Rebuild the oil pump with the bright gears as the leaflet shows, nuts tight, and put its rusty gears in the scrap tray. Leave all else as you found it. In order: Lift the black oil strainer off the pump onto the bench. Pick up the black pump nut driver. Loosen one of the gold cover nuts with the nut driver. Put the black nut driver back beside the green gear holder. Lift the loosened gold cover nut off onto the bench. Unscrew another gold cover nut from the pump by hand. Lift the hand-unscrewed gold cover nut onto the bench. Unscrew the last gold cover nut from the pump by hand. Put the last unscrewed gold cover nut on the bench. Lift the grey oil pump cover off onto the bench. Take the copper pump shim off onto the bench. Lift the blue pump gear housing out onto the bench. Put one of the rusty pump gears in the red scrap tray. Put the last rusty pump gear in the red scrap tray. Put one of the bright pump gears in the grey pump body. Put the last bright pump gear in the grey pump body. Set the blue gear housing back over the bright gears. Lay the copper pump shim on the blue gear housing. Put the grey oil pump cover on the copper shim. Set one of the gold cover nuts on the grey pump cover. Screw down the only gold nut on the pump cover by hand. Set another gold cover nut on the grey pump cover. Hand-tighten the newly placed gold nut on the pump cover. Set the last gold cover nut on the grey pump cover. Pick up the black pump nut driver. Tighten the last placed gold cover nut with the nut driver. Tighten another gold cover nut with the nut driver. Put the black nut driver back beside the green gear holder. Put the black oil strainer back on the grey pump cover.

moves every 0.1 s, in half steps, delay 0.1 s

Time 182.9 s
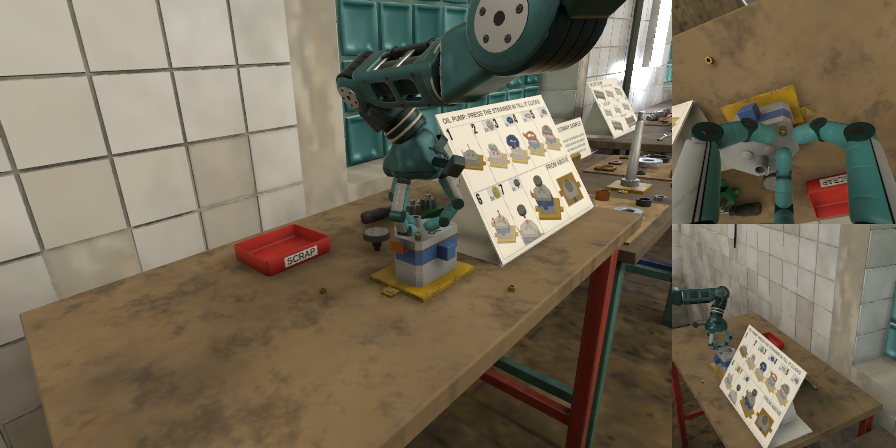C520 R529562402500600500401500516022t500481636i517510636m484509637e545492349

R500504500500530500500
R501510502500522500500
R500518500500512500500
R500518500
R500514500t500503500i498499500m503498500
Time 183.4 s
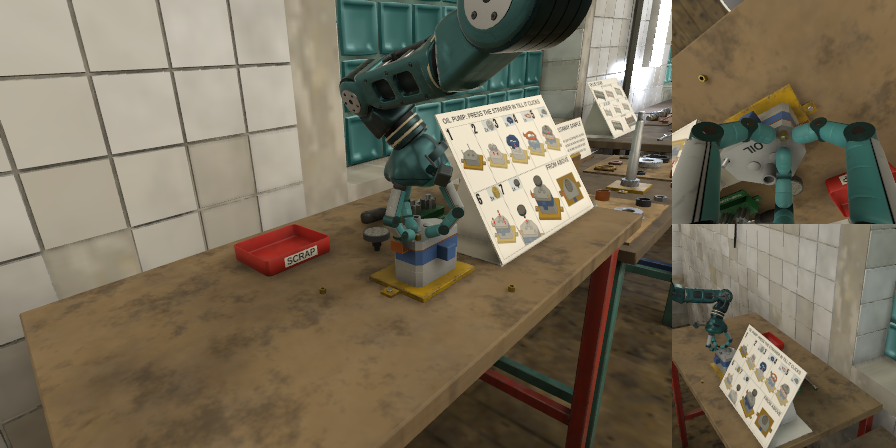C520 R529565402500600500405500532022t500481636i517510636m484509637e544487353

R500506500t500505500i496498500m505497500
hold
Rt500504500i496498500m504498500
Rt500504500i496498500m503498500
Rt500500499i498499499m502499499
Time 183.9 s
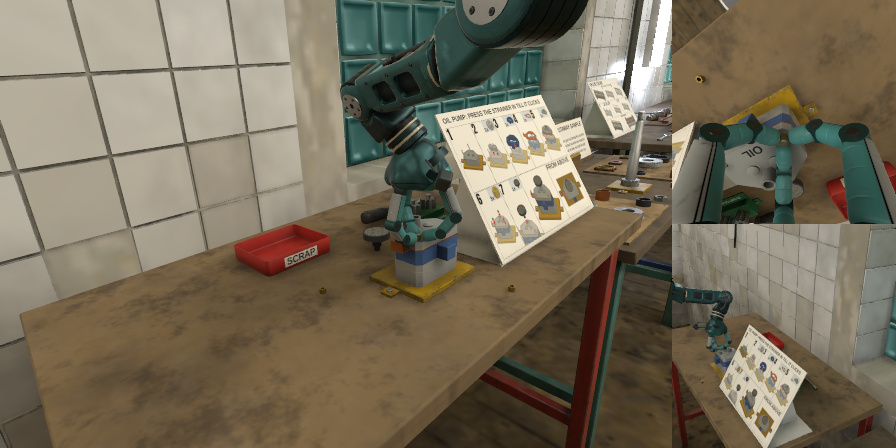C520 R529566402500600500405500531009t500487636i512507636m489506636e544487353

Rt500503497i495497496m505497496
Rt500505496i492495494m509495494
Rt500506496i492495494m509495493
Rt500504498i494497496m506496496
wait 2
R500500500500454500500m507496495
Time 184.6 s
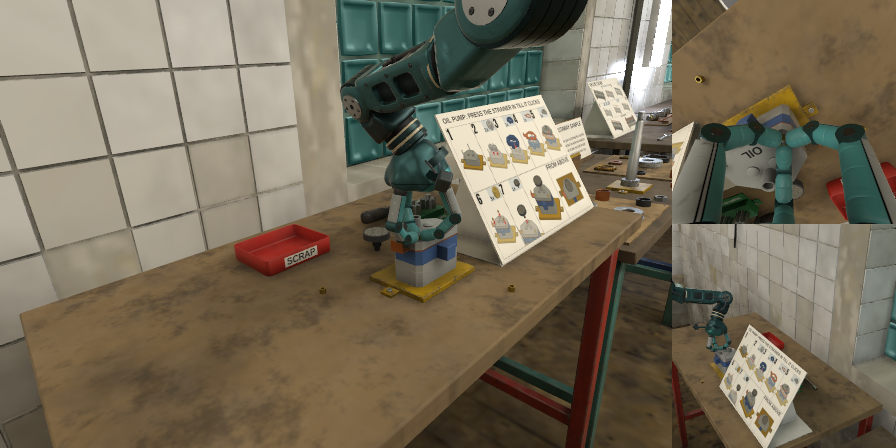C520 R529566402500600500405500531006t500488635i510506635m491505635e544487353

R498500501500406500500
R500500500500380500500t500505497i493496495
R500500500500376500500m507495495
R500500500502376499500
R500500500503378501500m507495494
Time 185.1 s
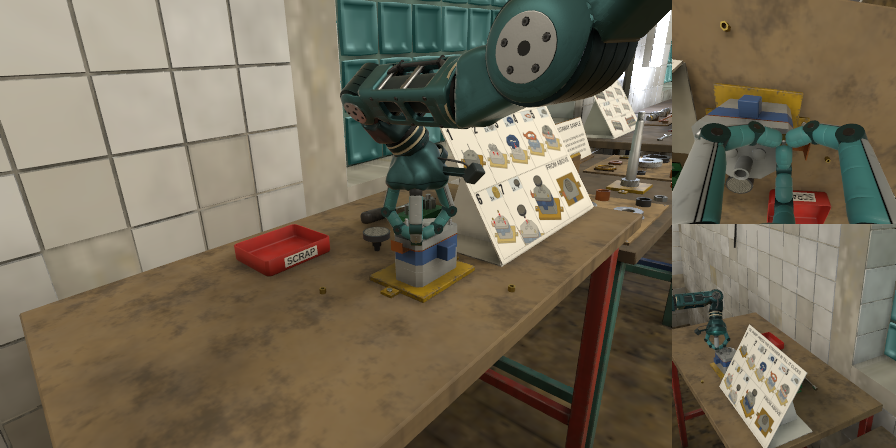C520 R529566401500600499414499449005t500488635i510506635m491505635e551504336

R502500499501380502500
R503500501500380500500
R501500502502380499500
R501500502503388501500t500504498i494496496m506496496
R502500503501424502500t500501499i498498498m502498498
